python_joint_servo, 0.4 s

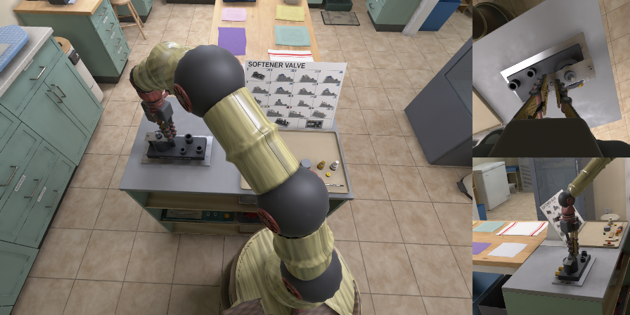R joints -22 29 23 75 0 54 -115, 653 251 125, -1 0 -100, 68 73 -1, 14. Torso joints 266. Camera 44 173 861, 49 -17 -86, -32 -95 0
arm.servo_j([-0.383, 0.505, 0.393, 1.310, -0.001, 0.935, -2.004])
arm.gripper.move(0.014)
torso.move(0.266)

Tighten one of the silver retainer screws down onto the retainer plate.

arm.servo_j([-0.384, 0.495, 0.401, 1.322, -0.002, 0.924, -2.589])
